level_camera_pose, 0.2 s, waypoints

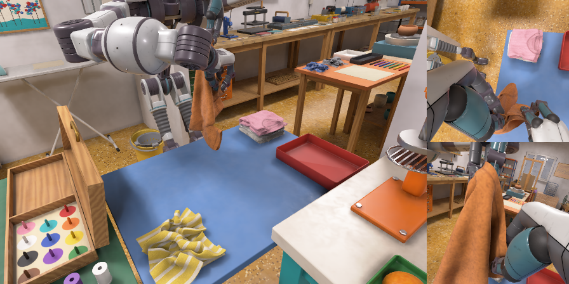R 3 280 837, -4 88 46, 69 -31 65, 0, tips 20 48 153, 30 63 155, 4 59 154. L -18 150 888, -17 80 -57, -16 -60 -79, 0, tips 21 -52 151, 27 -68 153, 6 -66 153. Base. Camera 585, -2 51 86, 100 5 0
R501570459496588546569469565000t500500500i500500500m500500500 L496537472483580443484440421000t500500500i500500500m500500500 B500500500

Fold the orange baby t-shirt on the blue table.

R498569456505592539571469563000t506537483i498474487m503490494 L496538473495580441496440420000t505472487i502520491m501509495
